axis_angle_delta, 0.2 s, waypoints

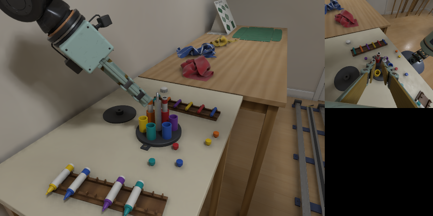R 803 -23 132, -38 -48 -79, -81 58 4, 27. Camera 497 432 407, 40 -77 -50, -89 -45 -2

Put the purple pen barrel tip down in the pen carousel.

position: -1.0 2.8 -0.9; rotation: 0.91 -0.22 0.35 17.3; gripper: 2.9
